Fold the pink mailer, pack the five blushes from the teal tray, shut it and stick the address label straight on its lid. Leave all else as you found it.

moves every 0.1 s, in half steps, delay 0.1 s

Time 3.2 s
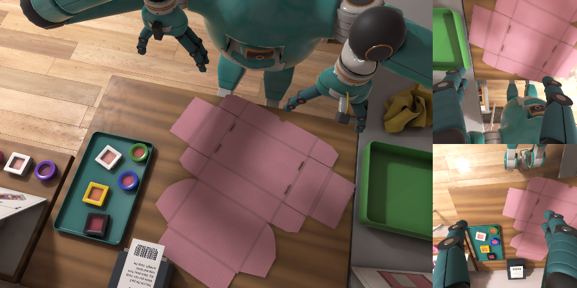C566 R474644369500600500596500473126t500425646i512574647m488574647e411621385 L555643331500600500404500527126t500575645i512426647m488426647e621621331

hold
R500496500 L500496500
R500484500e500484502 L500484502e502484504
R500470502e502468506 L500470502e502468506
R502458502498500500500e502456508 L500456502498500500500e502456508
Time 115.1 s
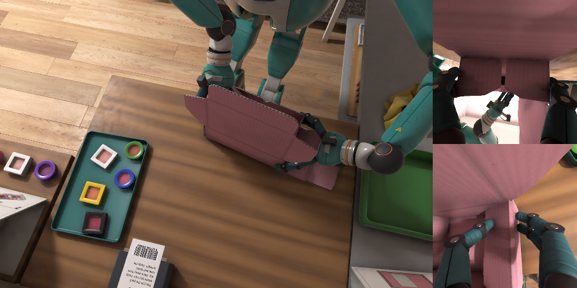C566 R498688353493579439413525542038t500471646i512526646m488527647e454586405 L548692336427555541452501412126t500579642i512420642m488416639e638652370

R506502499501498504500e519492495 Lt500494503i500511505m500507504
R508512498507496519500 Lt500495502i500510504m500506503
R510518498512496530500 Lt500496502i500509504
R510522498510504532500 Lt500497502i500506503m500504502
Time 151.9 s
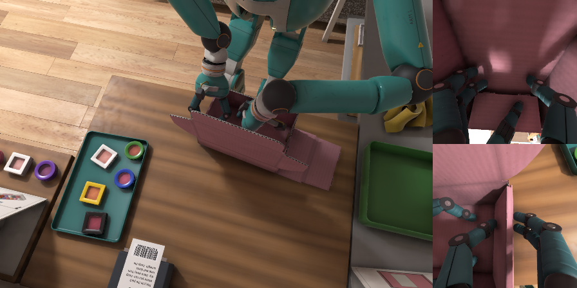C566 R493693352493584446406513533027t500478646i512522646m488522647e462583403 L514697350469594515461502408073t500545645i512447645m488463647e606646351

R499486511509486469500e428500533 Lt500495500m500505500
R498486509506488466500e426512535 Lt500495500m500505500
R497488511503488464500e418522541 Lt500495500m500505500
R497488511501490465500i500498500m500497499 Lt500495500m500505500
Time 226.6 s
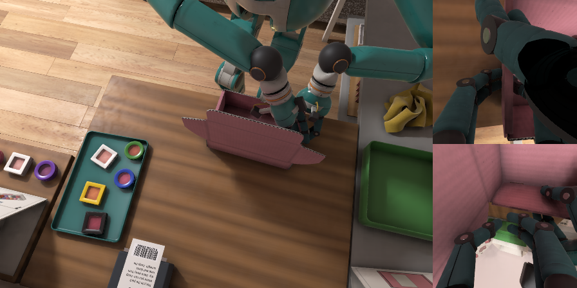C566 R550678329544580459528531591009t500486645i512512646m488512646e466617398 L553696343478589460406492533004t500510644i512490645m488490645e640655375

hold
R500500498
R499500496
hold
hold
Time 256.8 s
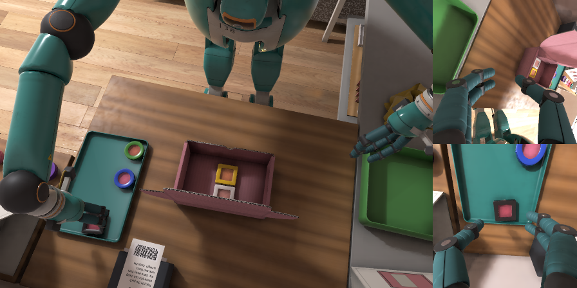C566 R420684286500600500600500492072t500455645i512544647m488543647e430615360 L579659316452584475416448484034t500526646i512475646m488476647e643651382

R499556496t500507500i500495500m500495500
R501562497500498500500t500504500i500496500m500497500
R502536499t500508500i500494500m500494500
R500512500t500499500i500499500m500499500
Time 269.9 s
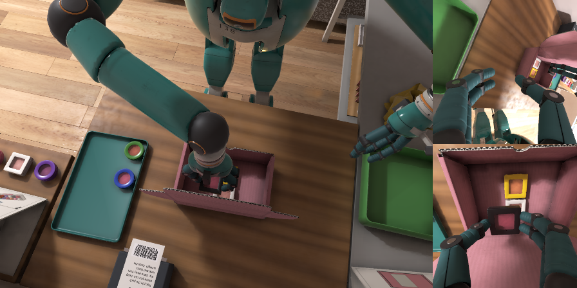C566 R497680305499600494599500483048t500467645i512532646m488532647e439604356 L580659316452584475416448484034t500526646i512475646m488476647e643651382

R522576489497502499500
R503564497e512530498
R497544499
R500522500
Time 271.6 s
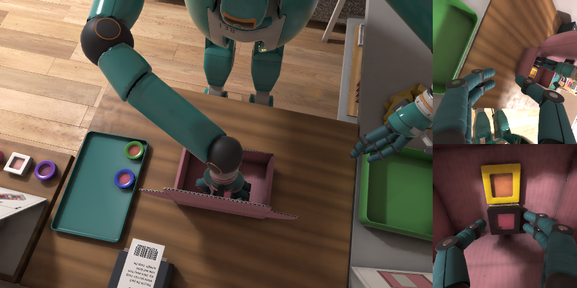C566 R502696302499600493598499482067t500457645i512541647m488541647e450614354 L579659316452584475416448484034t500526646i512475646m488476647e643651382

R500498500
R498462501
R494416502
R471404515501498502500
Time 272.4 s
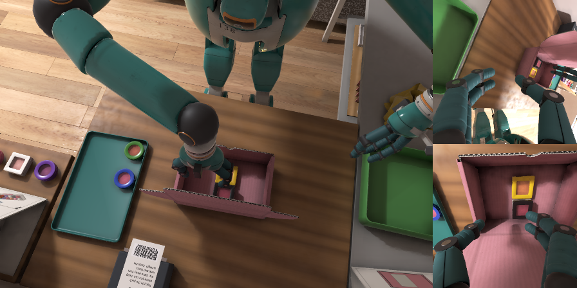C566 R488675309499600492599500484070t500456645i512543646m488543647e434601358 L579659316452584475416447484034t500526646i512475646m488476647e643651382

R395484544506494500500
R391490541506494500500
R390496537506492500500e425488560
R394504530506478500500e438492556
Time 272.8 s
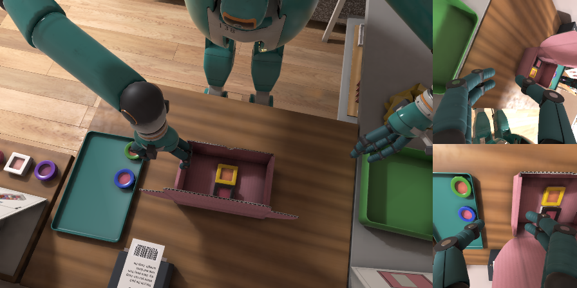C566 R465672319499600496599500488070t500456645i512543646m488543647e414597370 L579659316452584475416447484034t500526646i512475646m488476647e643651382

R403510519506460500500
R423514508504446501500
R446518496503438501500
R465518488500436500500
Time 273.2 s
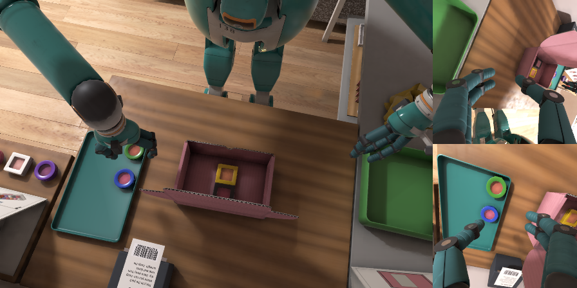C566 R446675323500600500598500520070t500456645i512543646m488543647e403597380 L579659316452584475416447484034t500526646i512475646m488476647e643652382

R474518485500436500500
R479518486498434501500
R481520485498434501500
R482520485499436503500
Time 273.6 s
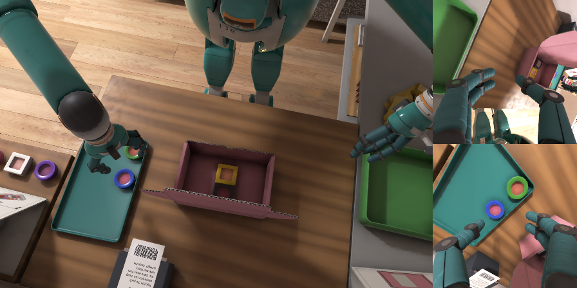C566 R440679320501600500578500563070t500456645i512543646m488543647e402601381 L579659316452584475416448484034t500526646i512475646m488476647e643652382

R484518484499436503500e506508492
R486518481498434501500e506508492
R484518484500436500500e504510494
R489514491500458500500
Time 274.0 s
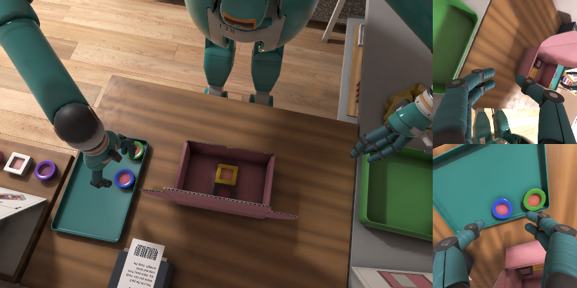C566 R437683316500600500539500592070t500456645i512543646m488543647e403603380 L580659316452584475416448484034t500526646i512475646m488476647e643652382

R494504496500482500500
hold
hold
hold
R501534497t500502500i500498500m500498500
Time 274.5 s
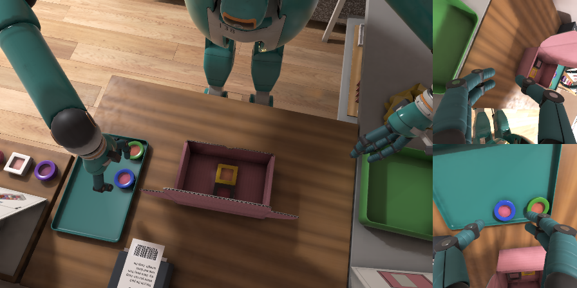C566 R436684315500600500527500596070t500456645i512543646m488543647e403604379 L579659316452584475416448484034t500526646i512475646m488476647e643651382

R503564495t500504500i500497500
R503564497t500502500i500498500
R501542497t500504500i500497500m500497500
R500534500t500499500i500499500m500499500
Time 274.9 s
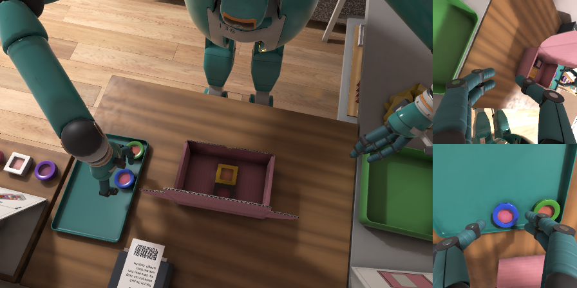C566 R436693314500600501527499596066t500458645i512541646m488542647e405609377 L579659316452584475416448484034t500526646i512475646m488476647e643652382

R500530500t500499500
R500520500i500501500
hold
hold
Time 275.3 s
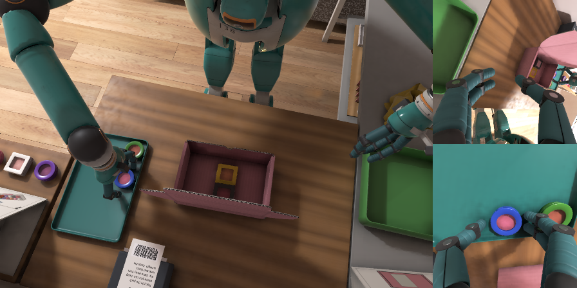C566 R436699314500600500527500596065t500458645i512541646m488541647e405613376 L579659316452584475416448484034t500526646i512475646m488476647e643651382

Rt500504500i500496500m500496500
Rt500511500i500489500m500489500
Rt500506500i500495500m500495500
Rt500515497i500488498m500488498
Rt500524493i500481496m500481496
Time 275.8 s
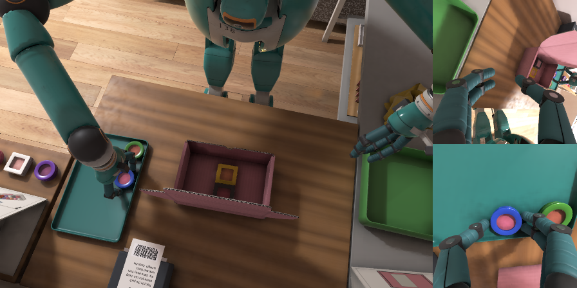C566 R436699315500600501527499596052t500465645i512535646m488535647e406613376 L580659316452584475416448484034t500526646i512475646m488476647e643652382

Rt500523493i500481496m500481496
Ri500481496
Rt500520495i500482497m500483497
Rt500519495i500484497m500485497
Rt500518495m500486497
Rt500517496i500486498
R500494500t500516496m500488498
R500452500i500487498
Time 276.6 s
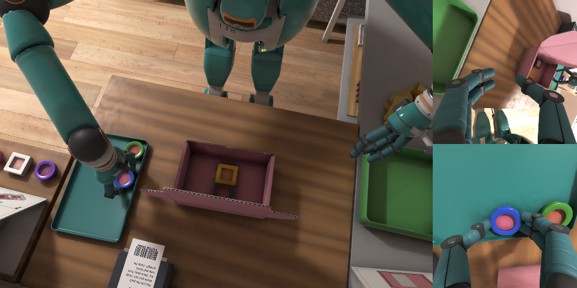C566 R436699315500600501527499596046t500468645i512532646m488531646e406613376 L580659316452584475416448484034t500526646i512475646m488476647e643652382

R500408500498504501500
R506398506498524501500t500515497
R511420515502546499500i500488498m500489498
R514446517502558499500t500514497e495464510
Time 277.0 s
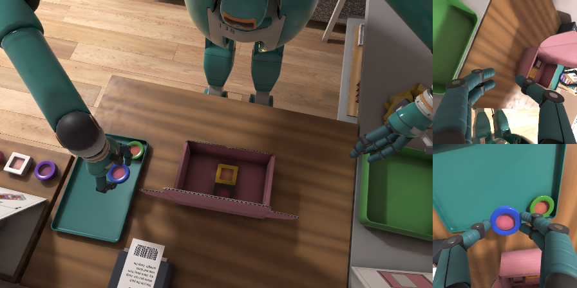C566 R437684315500600499534501594046t500468645i512532646m488532646e403605379 L579659316452584475416447484034t500526646i512475646m488476647e643651382

R516466516502562499500
R516480516502566499500i500489498m500490498
R518484517502566499500t500513497
R520490517502566499500
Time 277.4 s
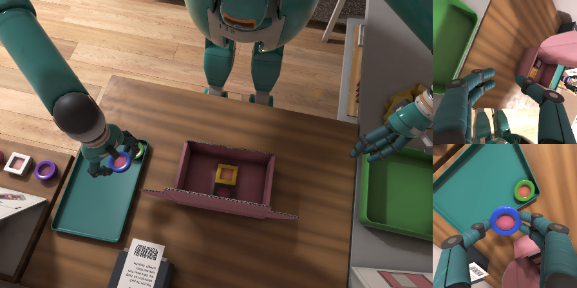C566 R440676319500600500572500570047t500468645i512532646m488532646e402599381 L579659316452584475416447484034t500526646i512475646m488476647e643652382

R522492516500566500500
R528492516500564500500
R538492515499564498500
R562492511499562498500
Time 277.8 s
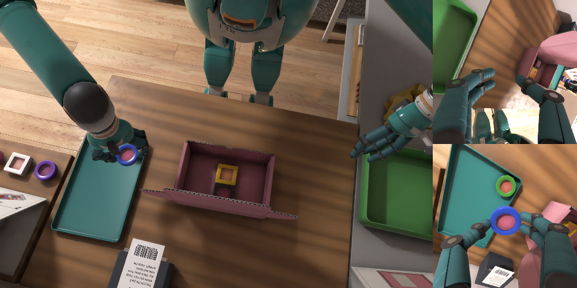C566 R445674322500600500596500528047t500468645i512532646m488532646e402598381 L579659316452584475416448484034t500526646i512475646m488476647e643652382

R584494507497556499500e535488466
R602498499496538501500
R613502491494518500500
R618508487494508500500
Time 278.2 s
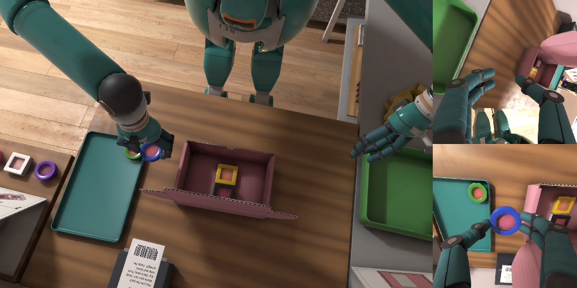C566 R462672323499600497599500490047t500468645i512532646m488532646e409596374 L579659316452584475416448484034t500526646i512475646m488476647e643652382

R615512484496506499500
R614520482497506499500
R610530482
R599544483500504500500e590526459
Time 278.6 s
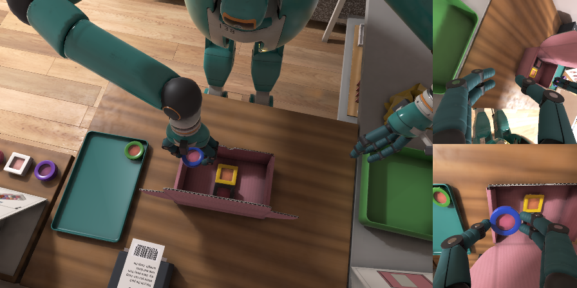C566 R486675320499600494599500484047t500468645i512532646m488532646e426599362 L579659316452584475416448484034t500526646i512475646m488476647e643652382

R586556485500504500500
R552568492
R520576496
R501560497
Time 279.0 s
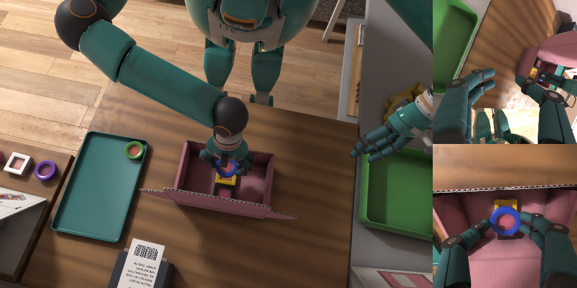C566 R504687317498600494598500482047t500468645i512532646m488532646e443606355 L580659316452584475416448484034t500526646i512475646m488476647e643651382

R497538499
R500518500
hold
hold
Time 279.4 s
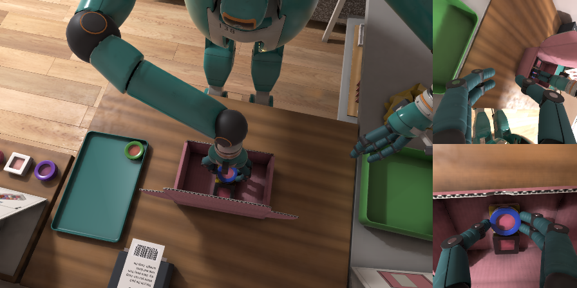C566 R504696316499600494598500482047t500468645i512532646m488532646e444612355 L579659316452584475416448484034t500526646i512475646m488476647e643652382

R498500501
Rt500509498i500492499m500493499
Rt500503500i500497500m500498500
Rt500499500i500501500m500501500
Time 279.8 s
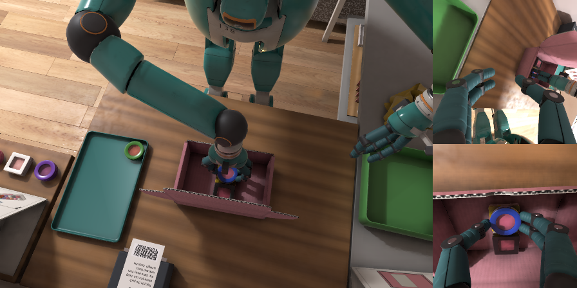C566 R504696316499600493598500482047t500468645i512532646m488532646e444612355 L579659316452584475416448484034t500526646i512475646m488476647e643652382

Rt500498500i500502500m500502500
Rt500497500i500503500m500503500
Rt500496500i500504500m500504500
Rt500492500i500508500m500508500
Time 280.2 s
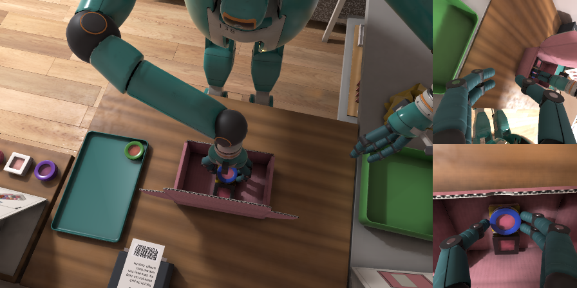C566 R504696317499600493598500482052t500465645i512534647m488534647e444612355 L579659316452584475416448484034t500526646i512475646m488476647e643652382

hold
Ri500504500
hold
R500492500
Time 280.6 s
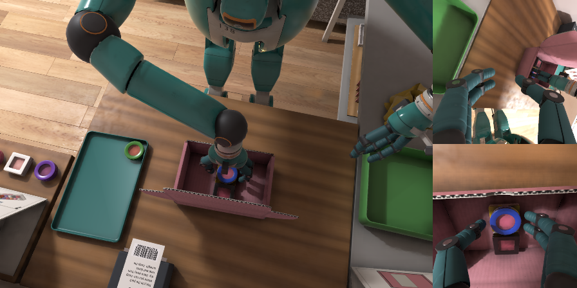C566 R504696317499600493598500482066t500458645i512541647m488541647e444612355 L579659316452584475416448484034t500526646i512475646m488476647e643652382

R500454500
R494416502
R466410507
R435430513500498500500
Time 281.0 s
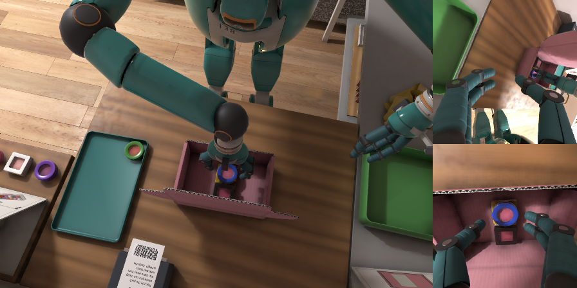C566 R504687317499600493598500482067t500457645i512541647m488542647e442606355 L579659316452584475416447484034t500526646i512475646m488476647e643652382

R411452518500494500500
R399468520498488501500
R396488523496480499500e412480552
R394502523494470500500
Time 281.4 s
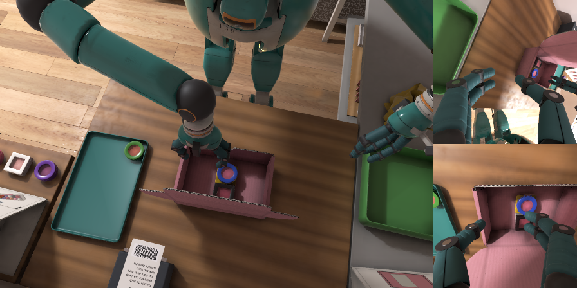C566 R487675320499600492599500487067t500457645i512541647m488542647e425599362 L579659316452584475416447484034t500526646i512475646m488476647e643652382

R395516525491458499500
R395524527489452497500
R395530527487448498500
R397530527487448498500e428506588
